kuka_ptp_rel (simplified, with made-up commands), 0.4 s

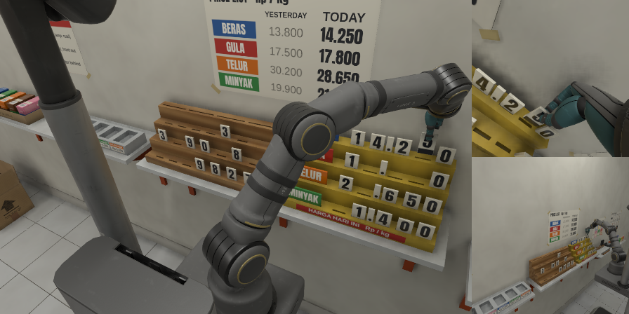R joints 25 30 -17 64 35 55 -44, 558 -270 1103, 5 0 -100, 99 -9 5, 0, tips 12 30 105, 14 43 106, 6 36 60. Torso joints 542. Base. Camera -283 -259 1585, 67 46 -57, 51 -86 -9

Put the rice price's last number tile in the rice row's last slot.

PTP_REL {A1 -0.40, A2 0.42, A3 0.03, A4 1.78, A5 -0.27, A6 -1.88, A7 0.47}
